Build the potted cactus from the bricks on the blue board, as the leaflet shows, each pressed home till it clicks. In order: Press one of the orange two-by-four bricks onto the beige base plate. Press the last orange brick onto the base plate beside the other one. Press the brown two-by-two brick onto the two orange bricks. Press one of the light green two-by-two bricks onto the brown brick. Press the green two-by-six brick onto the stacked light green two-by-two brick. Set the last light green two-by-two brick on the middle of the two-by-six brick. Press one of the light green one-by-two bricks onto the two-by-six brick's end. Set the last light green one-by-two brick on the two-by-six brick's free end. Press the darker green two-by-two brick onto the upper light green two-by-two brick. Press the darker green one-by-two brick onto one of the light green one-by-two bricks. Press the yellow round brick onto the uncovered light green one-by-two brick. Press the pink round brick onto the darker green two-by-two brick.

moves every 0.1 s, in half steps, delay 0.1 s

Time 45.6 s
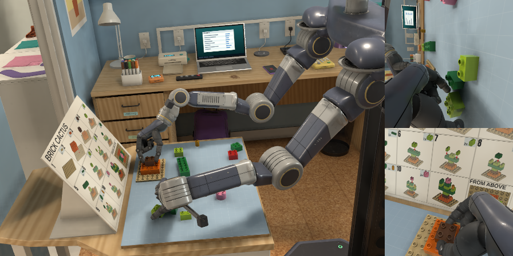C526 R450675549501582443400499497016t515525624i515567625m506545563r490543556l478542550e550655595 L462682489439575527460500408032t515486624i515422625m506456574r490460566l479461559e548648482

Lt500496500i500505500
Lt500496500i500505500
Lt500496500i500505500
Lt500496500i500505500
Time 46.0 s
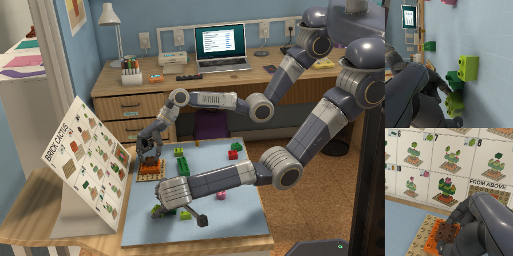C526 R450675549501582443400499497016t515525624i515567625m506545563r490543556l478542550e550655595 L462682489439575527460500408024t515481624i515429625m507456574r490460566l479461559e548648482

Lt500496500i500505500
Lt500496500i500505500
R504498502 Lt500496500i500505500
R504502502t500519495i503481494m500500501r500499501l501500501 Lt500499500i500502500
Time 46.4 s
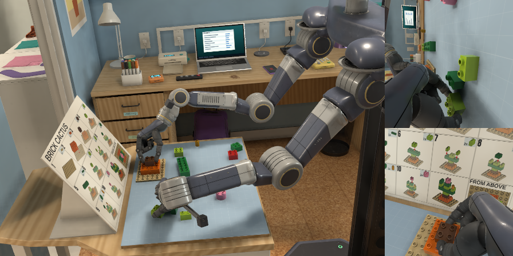C526 R450675549501582443400499497016t515525624i515567625m506545563r490543556l478542550e550655595 L462682489439575527460500408018t515478624i515434626m507456574r490460566l479461559e548648482

R502508503t502530490i505471489 Lt501494499i501506498m500500499r500500499l500500499
R502512503t503533488i506468487 Lt501490498i502510497m500500497r500500497l500500497
R504516502t502533488m500500499r500501500 Lt501488498i502511497
R503520501r500501499 Lt500487497i501511497m500500497r500500497
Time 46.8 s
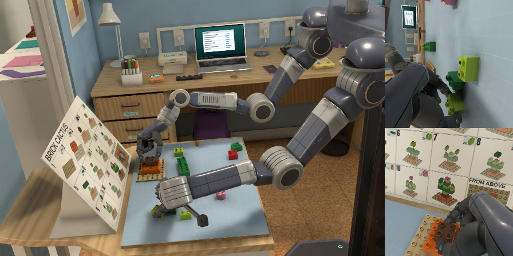C526 R450676549500582443400499498015t516525624i517565625m506545564r490542557l478542551e550655595 L462682490439575527460500408017t515477624i516435625m507456572r490460564l479461557e548648482

R503526501 Lm500500497r500500497l501499498
R504524502 Lm500500497l501499498
Lt501489498m500500497r500500497l501499498
R503518501 Lm500500497r500499497l500500498
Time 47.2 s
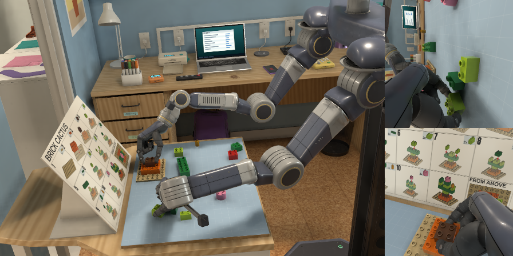C526 R450676549500582442400498497014t516526624i515565625m506545563r490543556l478542551e550655595 L463682490439575527460500408016t515476624i515435625m507456568r490460560l479460555e548648482

R503506501t502533488
R503500501 Lm500500497r500499497l500500498
hold
Lm500500497r500499498l500499498
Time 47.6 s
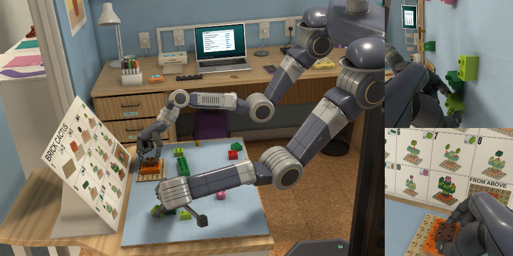C526 R450676549501582443400499497015t516525624i515565625m506545563r490543556l478542551e550655595 L462682489439575527460500408016t515476624i515435625m507456565r490459558l479460553e548648482

hold
hold
R502500503t502517495i503484495 L501484509500498500500m500499499r499498499l500499500
R502498503t500499500i500499500 L498470520500496500500
Rt500498500i500501500 L494466545498492501500
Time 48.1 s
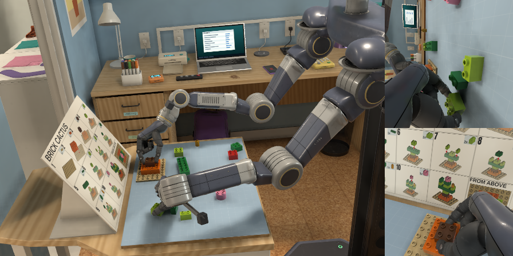C526 R450676549501582443400499497016t516525624i515566625m506545563r490543556l478542551e550655595 L462679491439575526461500408017t515476624i515435625m507455562r490457556l478458551e548649484

R502494503t500497500i500502500 L492468568498486501500
R502482503t500497500i500503500 L489470583500482500500
R503466505t500493500i500508500m500499503r500499502l500499501 L486470590501482502500
R513456518t500489500i500513500m500499506r500500504l500500503 L487472592501482502500
